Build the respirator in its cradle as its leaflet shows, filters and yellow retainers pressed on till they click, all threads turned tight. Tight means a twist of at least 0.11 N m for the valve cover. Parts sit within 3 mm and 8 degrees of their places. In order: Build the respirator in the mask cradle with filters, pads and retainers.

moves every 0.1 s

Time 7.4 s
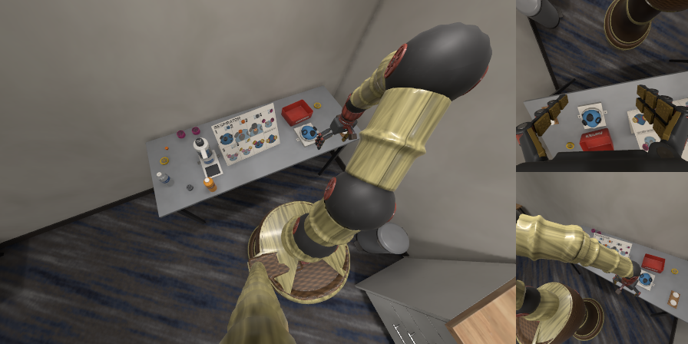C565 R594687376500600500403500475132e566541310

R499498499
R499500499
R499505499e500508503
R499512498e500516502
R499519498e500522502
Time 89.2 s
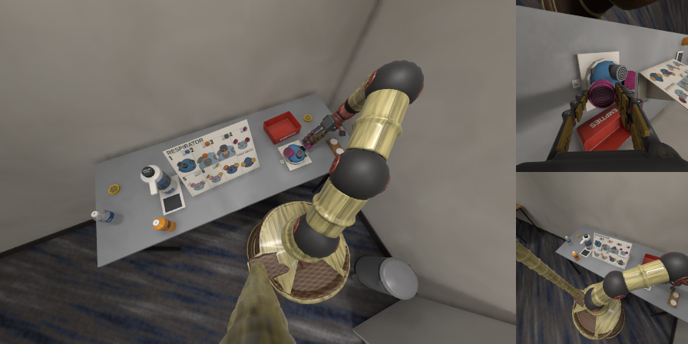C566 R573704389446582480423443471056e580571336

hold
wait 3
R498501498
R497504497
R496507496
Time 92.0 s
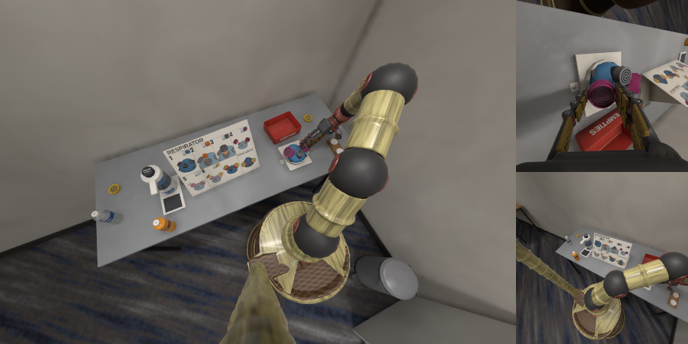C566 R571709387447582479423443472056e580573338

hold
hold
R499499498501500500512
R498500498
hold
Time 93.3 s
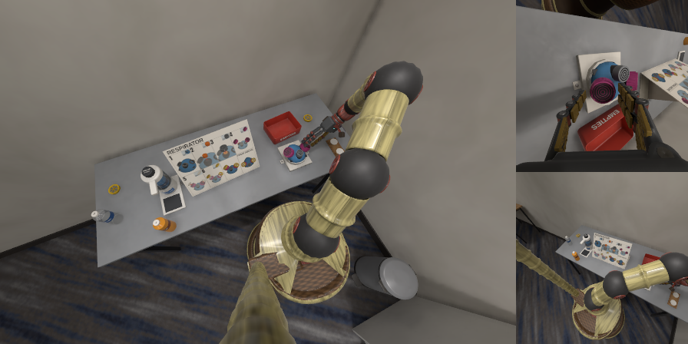C566 R575704389447582480422443472068e581571336

R532481511498508490500
R540484515498513486500
R544488516498516482500
R546494517499519479500
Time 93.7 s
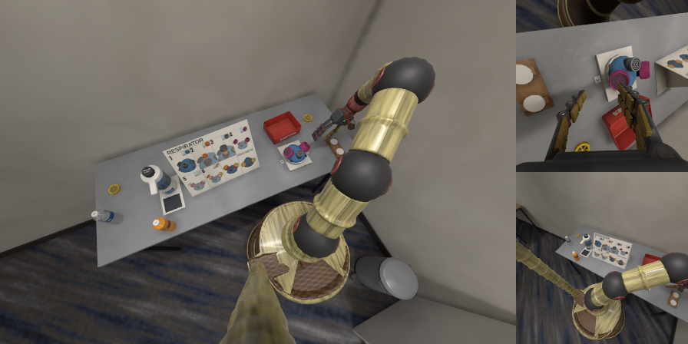C566 R590698395461591486410459488068e582567333

R546500518500521478500
R545508517501521479500
R543514516502520480500
R536520513503517483500
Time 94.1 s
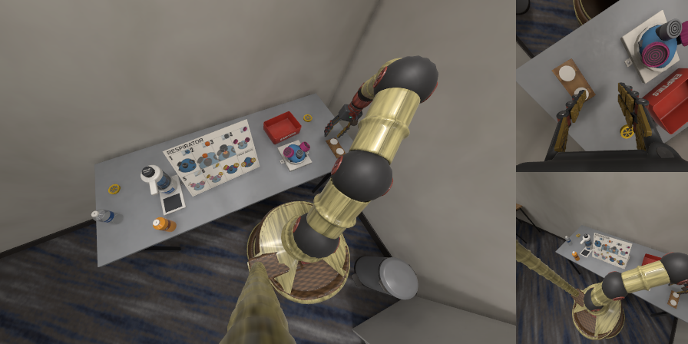C565 R610701403485599494402486516068e582567334

R528523510504513487500
R518524506503509491500
R511522503502506494500
R504517500
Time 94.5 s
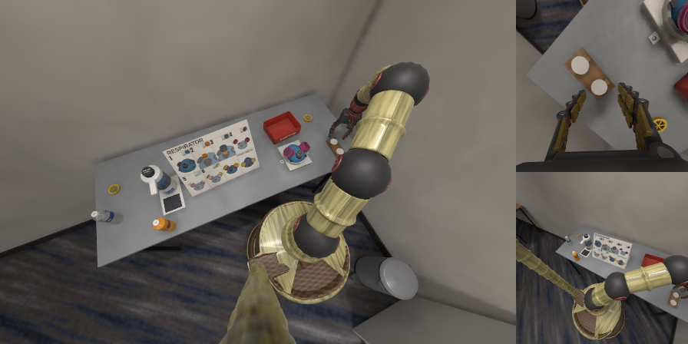C566 R618711406498600499405499531068e584572336

R501511499501501498500
R499505499
hold
R499500499
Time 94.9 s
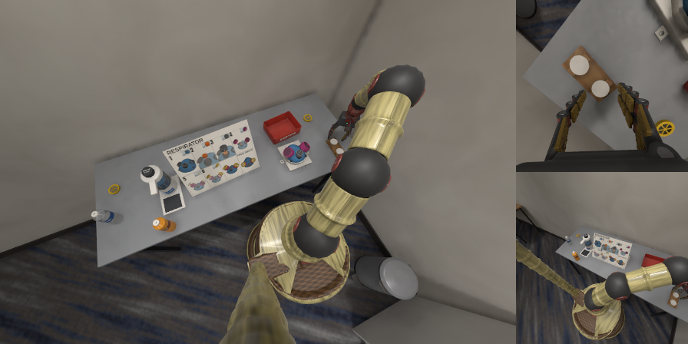C566 R619715406500600500405500531068e584574337

hold
hold
hold
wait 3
R500502499
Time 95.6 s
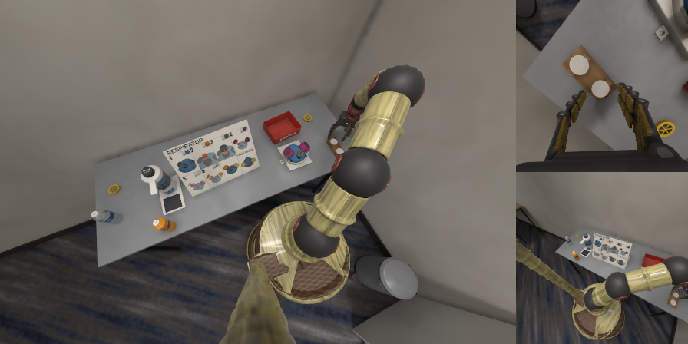C566 R619715407500600500405500531068e584574337

R500507499
R502512499
R503514500
R502512500
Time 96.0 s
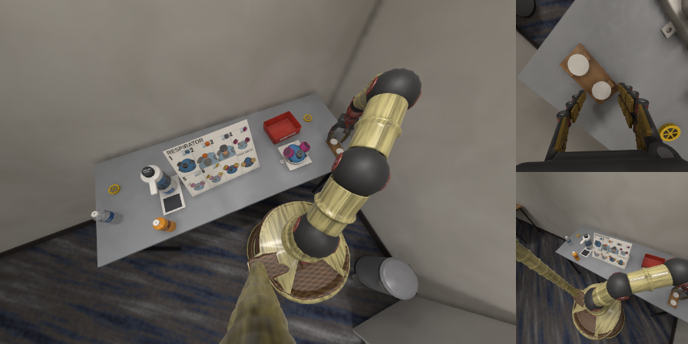C566 R620720407500600500405500531068e585578339

R500510499
R500504499
hold
R499498499
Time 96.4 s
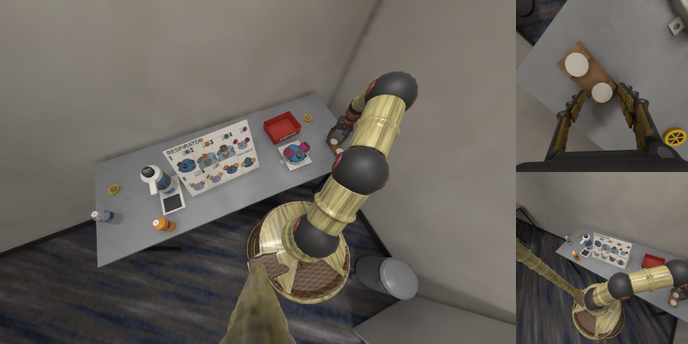C566 R620723407500600500405500531068e586580340

hold
R499499499
hold
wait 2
R500498499500500500474
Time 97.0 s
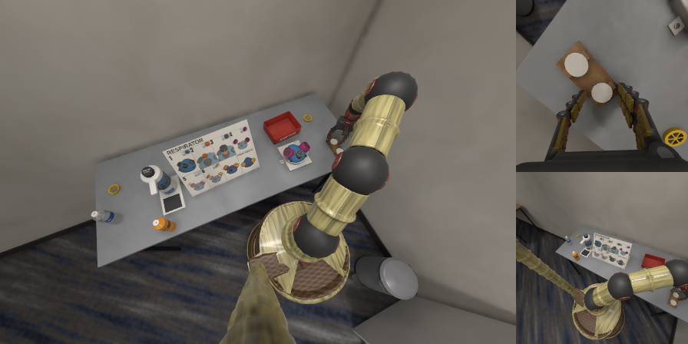C566 R620724407500600500405500531068e586580340

hold
hold
R499498498
hold
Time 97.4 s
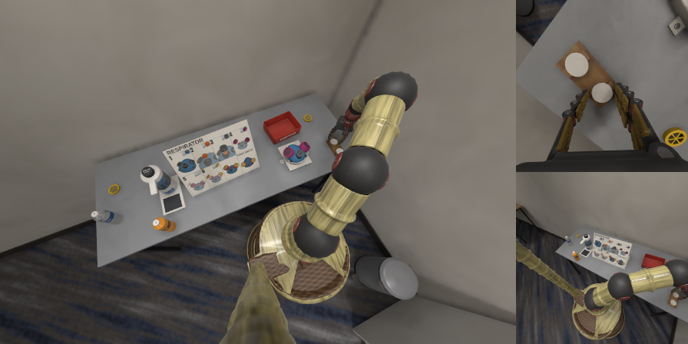C566 R620724407500600500405500531051e586580340

hold
hold
hold
R499496499
R499492499500500500497
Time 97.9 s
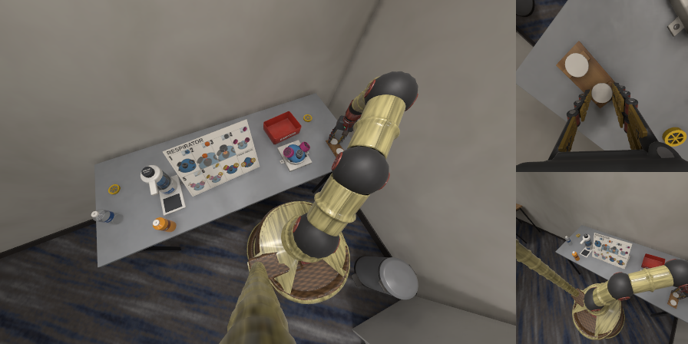C566 R620723407500600500405500531044e586580340

R498485498501498499500
R495477497501496499500
R488470495501493498500
R480466492501489497500
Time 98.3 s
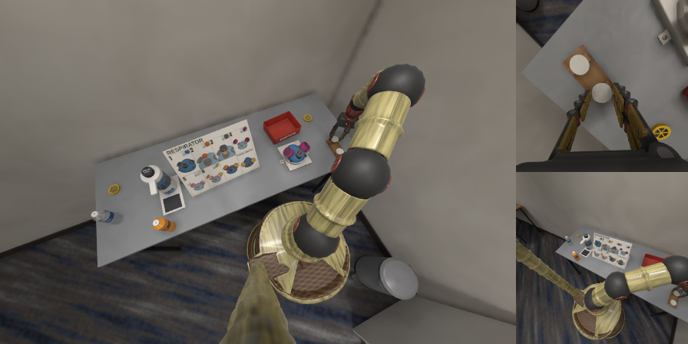C566 R617714406502600501403502524044e583573337

R471466488500483495500
R464466486500478493500
R460469484500474492500
R459472483500472491500
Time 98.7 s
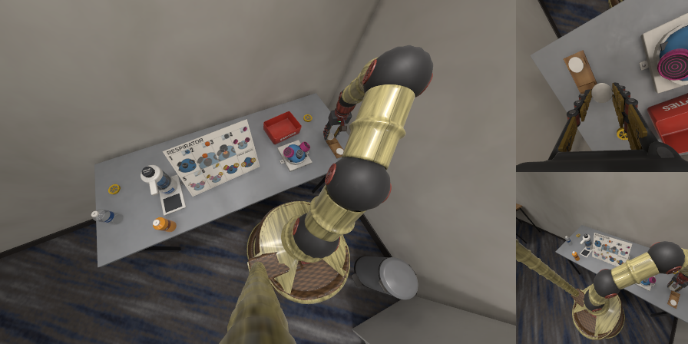C565 R602701400512599505401512491044e571559328

R458477482498470491500
R458479484497469490500
R458482484496469489500
R458484484495468488500
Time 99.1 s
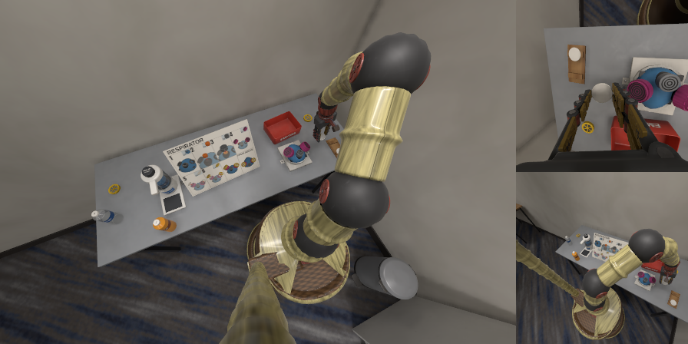C565 R585693394524597509418526448044e557549319

R458486483494468488500
R457487483493469488500
R457488483492470488500
R456490483491470488500
